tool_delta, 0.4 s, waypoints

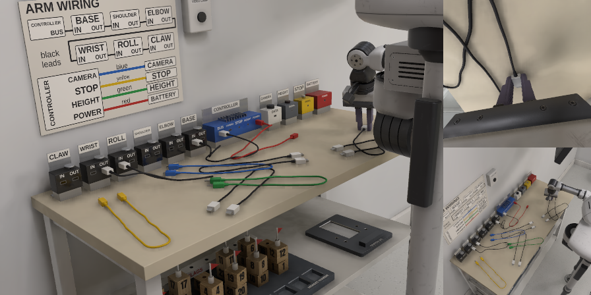R 401 445 1496, 12 97 21, -88 0 48, 17. Base. Camera 460, -2 31 95, 100 6 0

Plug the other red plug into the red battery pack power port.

R500500499500500500515 B499500500
